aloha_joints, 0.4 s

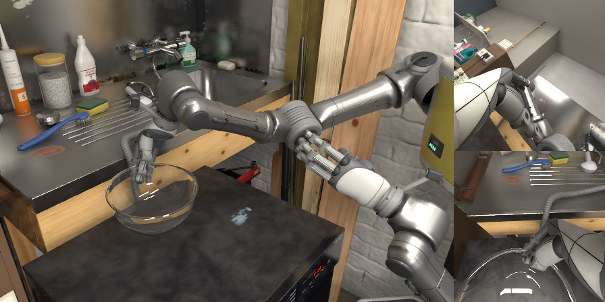R joints 75 1 -13 49 8 -96 107, 860 -35 149, 26 49 -83, 37 -85 -38, 0, tips 17 41 134, 26 55 136, 6 58 135, -11 59 132. L joints 0 14 -4 139 -125 27 -130, 449 64 269, 31 -94 17, -84 -35 -42, 104, tips 9 10 133, 25 -112 135, 7 -113 135, -11 -113 131. Torso joints 665. Camera 705 744 628, -6 -88 -47, -100 7 0
[0.005, 0.244, -0.073, 2.427, -2.174, 0.465, -2.273, 1.00, 0.009, 0.010, 0.133, 0.025, -0.112, 0.135, 0.007, -0.113, 0.135, -0.011, -0.113, 0.131, 1.302, 0.023, -0.226, 0.855, 0.134, -1.678, 1.864, 0.00, 0.017, 0.041, 0.134, 0.026, 0.055, 0.136, 0.006, 0.058, 0.135, -0.011, 0.059, 0.132, 0.665]

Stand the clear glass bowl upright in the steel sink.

[-0.001, 0.248, -0.078, 2.427, -2.170, 0.456, -2.279, 1.00, 0.009, 0.010, 0.133, 0.025, -0.112, 0.135, 0.007, -0.113, 0.135, -0.011, -0.113, 0.131, 1.303, 0.026, -0.223, 0.855, 0.152, -1.680, 1.868, 0.00, 0.022, 0.082, 0.112, 0.019, 0.031, 0.124, 0.006, 0.048, 0.130, -0.011, 0.052, 0.129, 0.675]
